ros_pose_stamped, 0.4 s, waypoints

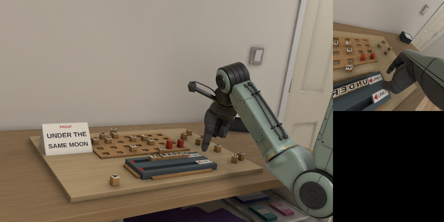R 509 -45 78, 13 10 -99, 59 -81 0, 16, tips 19 32 148, 20 81 150, 8 53 87, -14 48 79. Camera -211 729 398, 75 -62 -22, -61 -78 12
pose: {position: {x: 0.5088, y: -0.0453, z: 0.0778}, orientation: {x: -0.947, y: -0.310, z: -0.075, w: 0.026}}
gripper: {position: 0.0161}
thumb: {thumb_x: 0.0193, thumb_y: 0.0318, thumb_z: 0.1483}
index: {index_x: 0.0204, index_y: 0.0810, index_z: 0.1503}
middle: {middle_x: 0.0077, middle_y: 0.0531, middle_z: 0.0875}
ring: {ring_x: -0.0136, ring_y: 0.0483, ring_z: 0.0794}

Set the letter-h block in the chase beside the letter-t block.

pose: {position: {x: 0.4831, y: -0.1588, z: 0.0728}, orientation: {x: -0.991, y: -0.049, z: -0.121, w: 0.007}}
gripper: {position: 0.0153}
thumb: {thumb_x: 0.0192, thumb_y: 0.0320, thumb_z: 0.1483}
index: {index_x: 0.0203, index_y: 0.0808, index_z: 0.1502}
middle: {middle_x: 0.0080, middle_y: 0.0520, middle_z: 0.0892}
ring: {ring_x: -0.0136, ring_y: 0.0481, ring_z: 0.0794}
